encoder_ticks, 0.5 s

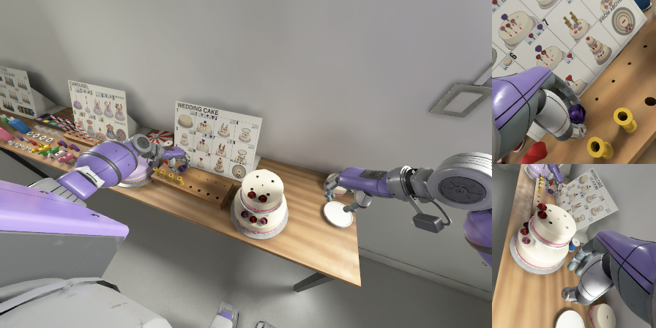R joints 49 55 -42 123 72 -69 -7, 386 -131 245, 0 1 -100, 50 86 0, 30, tips 15 24 125, 23 69 125, 6 70 125, -10 40 66. L joints 29 55 -20 63 87 -47 -47, 457 471 64, 0 0 -100, -93 37 0, 31, tips 15 -23 125, 24 -69 126, 7 -69 126, -10 -41 66. Torso joints 522. Base. Head 20 48. Camera 99 27 636, 63 23 -74, 34 -94 0
2604,2674,1575,3452,2866,1268,1969,30,15,24,125,23,69,125,6,70,125,-10,40,66,2373,2674,1819,2764,3036,1516,1514,31,15,-23,125,24,-69,126,7,-69,126,-10,-41,66,522,0,0,2048,2277,2595

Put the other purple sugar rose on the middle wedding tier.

2604,2674,1575,3452,2866,1268,1969,30,15,24,125,23,69,125,6,70,125,-10,40,66,2374,2674,1819,2764,3035,1516,1514,13,16,-36,122,23,-63,125,6,-63,124,-10,-41,63,522,0,0,2048,2276,2595
